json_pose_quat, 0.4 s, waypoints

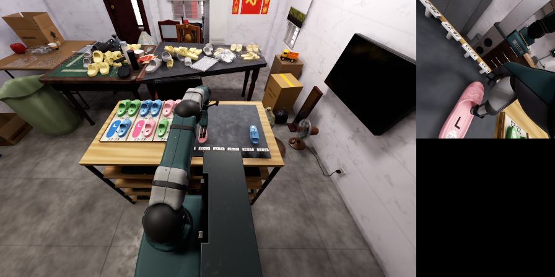R -29 -532 66, 10 3 -99, 2 100 3, 67, tips 15 5 124, 21 87 125, 4 88 125. Base. Head -90 50. Camera -60 96 746, 0 -64 -77, -100 0 0
{"arm": {"position": [-0.029, -0.532, 0.066], "rotation": [0.051, 0.010, 0.999, 0.016], "gripper": 0.067, "thumb": [0.015, 0.005, 0.124], "index": [0.021, 0.087, 0.125], "middle": [0.004, 0.088, 0.125]}, "base": [0.000, 0.000, 0.000], "head": [-1.570, 0.872]}

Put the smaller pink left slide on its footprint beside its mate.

{"arm": {"position": [-0.029, -0.532, 0.039], "rotation": [0.050, 0.009, 0.999, 0.015], "thumb": [0.015, 0.006, 0.124]}}
